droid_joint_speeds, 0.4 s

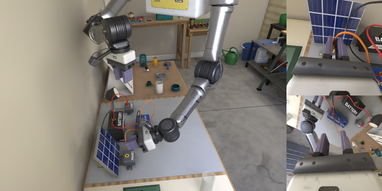R joints 59 0 -66 83 55 -107 71, 492 87 364, 0 0 -100, 0 -100 0, 32. L joints 11 4 -3 62 87 -41 79, 560 144 101, 69 -66 -31, -71 -70 -8, 11. Torso joints 769. Base. Camera 889 556 697, -60 -57 -57, -66 75 -6

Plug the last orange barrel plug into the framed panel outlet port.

[0.00, 0.00, 0.00, 0.00, 0.00, 0.00, 0.00, 0.66, 0.08, -0.13, 0.19, -0.32, 0.29, -0.03, -0.35, 1.00, 0.000, 0.000, 0.000, 0.000]
